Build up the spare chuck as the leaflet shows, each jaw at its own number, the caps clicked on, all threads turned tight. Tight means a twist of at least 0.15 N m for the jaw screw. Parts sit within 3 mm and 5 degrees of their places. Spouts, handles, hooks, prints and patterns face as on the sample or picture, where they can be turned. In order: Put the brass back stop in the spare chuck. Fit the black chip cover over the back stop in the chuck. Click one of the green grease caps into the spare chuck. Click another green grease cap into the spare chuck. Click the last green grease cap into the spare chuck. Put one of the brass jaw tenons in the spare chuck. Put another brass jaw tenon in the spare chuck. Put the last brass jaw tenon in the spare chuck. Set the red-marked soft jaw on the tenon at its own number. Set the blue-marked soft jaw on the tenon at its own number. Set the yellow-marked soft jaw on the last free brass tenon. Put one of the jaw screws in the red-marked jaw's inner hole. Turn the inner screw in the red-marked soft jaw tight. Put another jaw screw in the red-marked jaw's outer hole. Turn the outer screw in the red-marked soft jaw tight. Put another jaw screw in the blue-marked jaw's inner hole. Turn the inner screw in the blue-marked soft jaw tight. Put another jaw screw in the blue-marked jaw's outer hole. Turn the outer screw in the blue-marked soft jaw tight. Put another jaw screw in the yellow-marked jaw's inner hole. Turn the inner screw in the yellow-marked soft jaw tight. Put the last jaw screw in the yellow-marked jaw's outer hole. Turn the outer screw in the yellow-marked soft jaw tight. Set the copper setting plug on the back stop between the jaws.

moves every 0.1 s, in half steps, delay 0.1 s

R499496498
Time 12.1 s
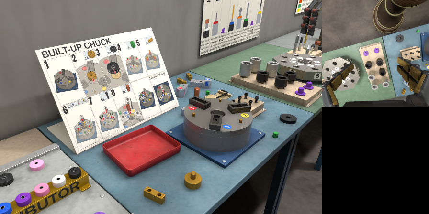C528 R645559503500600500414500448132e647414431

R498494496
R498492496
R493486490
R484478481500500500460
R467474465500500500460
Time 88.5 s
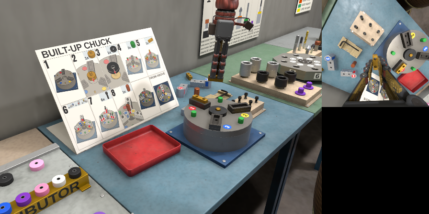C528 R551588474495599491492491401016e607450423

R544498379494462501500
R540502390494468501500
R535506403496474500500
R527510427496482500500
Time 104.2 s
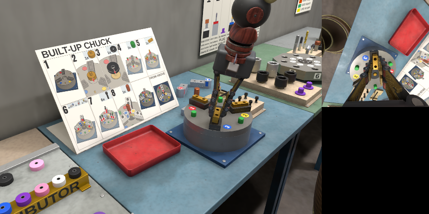C528 R540593419488598516405484526016e610443388

R507500492497502499500
R503502496495502494500
R502504499490500489500
R500508500489500486500
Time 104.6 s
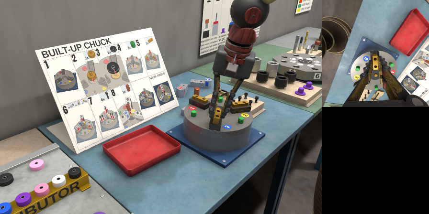C528 R540594419490599514405487528016e609443388

R500510500489500487500
R501514502490500489500
R501516502495500494500
R501516502498500496500
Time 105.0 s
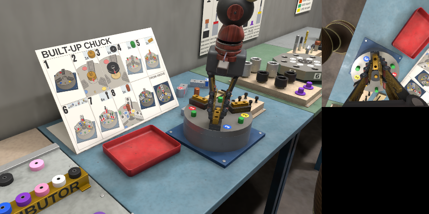C528 R540595419498600507404496528016e604445391

R503516501
R503512501
hold
hold
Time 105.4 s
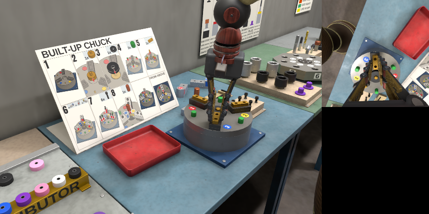C528 R539596420499600507404497528016e602446392

R503504501
R503498501500500500510
R503498501500500500509
hold
hold
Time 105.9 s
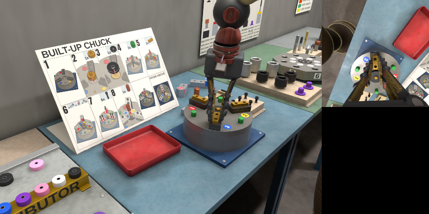C528 R539596420500600507404498528016e602446392

Re482488509
hold
hold
hold
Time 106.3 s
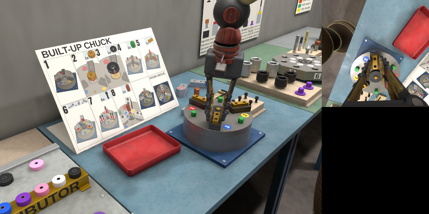C528 R539597420500600507404498528025e601445393

R504494498
R504492498
R502490499
R500480504
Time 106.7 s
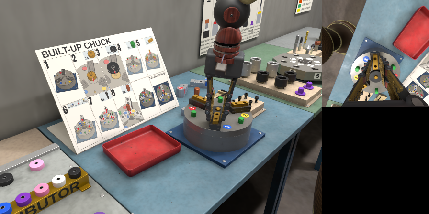C528 R540596420499600507404497528025e601445393

R500470513500500500523
R498462537
R495460563498500501500
R489462588
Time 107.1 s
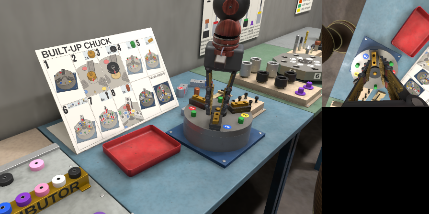C528 R539592423499600507404497528025e603443393

R486470604
R485478616499502498500
R483484621
R484490623498500501500
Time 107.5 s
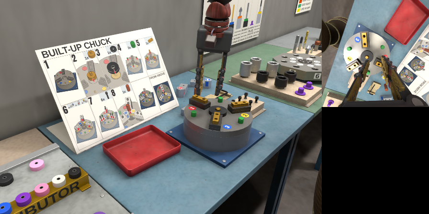C528 R536586443500600505404498528044e602444402

R485494625498500501500
R487500624
R484504623500502500500
R483512621
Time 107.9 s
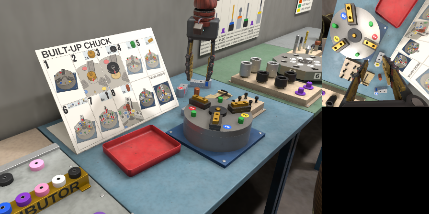C528 R532585468500600503404499529048e598450415

R484516623500500500500
R485526621498500501500
R484532619
R487544611
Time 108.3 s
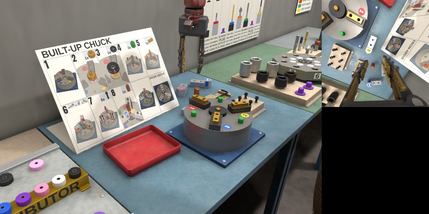C528 R528589493500600501404500529048e592462431

R487552597501500502500
R490562576
R493562554
R498554528
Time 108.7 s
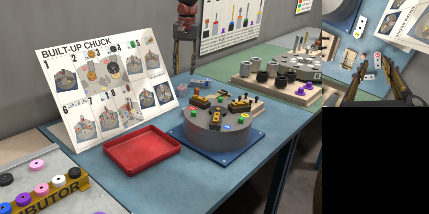C528 R525599514500600499404500529048e587478445

R500538509
R500520500
R502508499
R502502499500500500500
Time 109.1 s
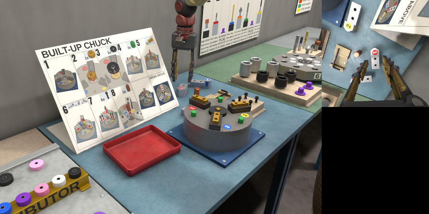C528 R524608518500600500404500529048e585486449

hold
hold
hold
hold
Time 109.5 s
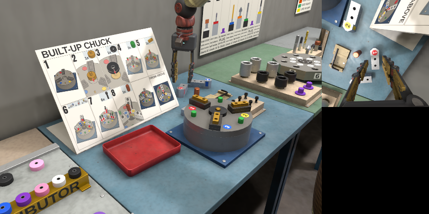C528 R524609518500600500404500529048e585486449

hold
R504502498
R504508498
R506522499
R504534500
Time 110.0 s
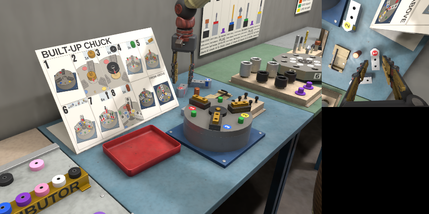C528 R524611518500600500404500529048e584487449

R504542500
R502540499
R504528498
R502514499
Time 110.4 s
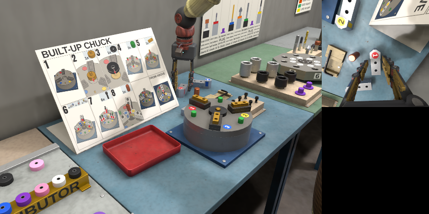C528 R525619518500600500404500529048e583492451

hold
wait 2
R504496498500500500474
hold
hold
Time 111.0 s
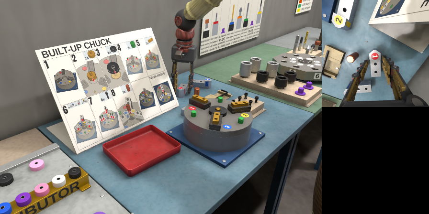C528 R525621518500600500404500529048e583493451

hold
hold
hold
hold
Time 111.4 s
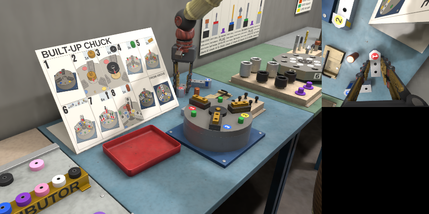C528 R525621518500600500404500529032e583493451

hold
hold
hold
hold
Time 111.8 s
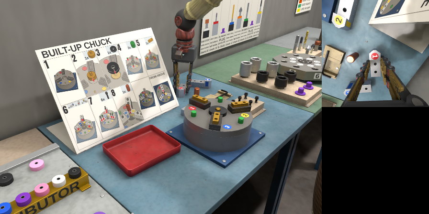C528 R525621518500600500404500530032e583493451

hold
R502494499
R502488499
R503476496
R503458492500496500500
R503434479500488500500
R506418462499480498500
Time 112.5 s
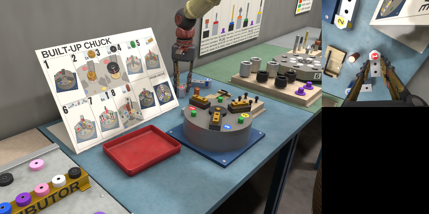C528 R525618517501600500404501529032e583491450

R510408438496470497500
R510410420496462495500
R513420403497454493500
R513430394497450493500
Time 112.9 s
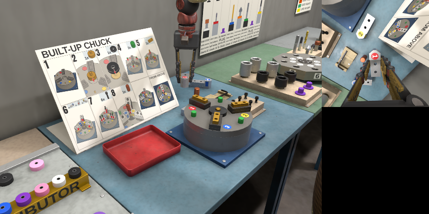C528 R526603506502600499400502510032e586476441

R513438389497448493500
R515444388497448493500
R516452386497446490500
R515456384498448492500
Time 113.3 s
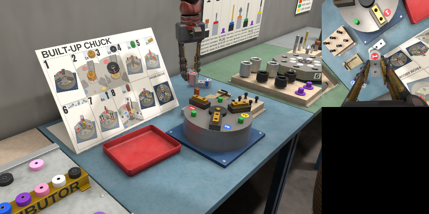C528 R529591484507600500404507474032e589462427

R514466382498452492500
R515472384499456494500
R516488395499462494500
R513498412500472496500
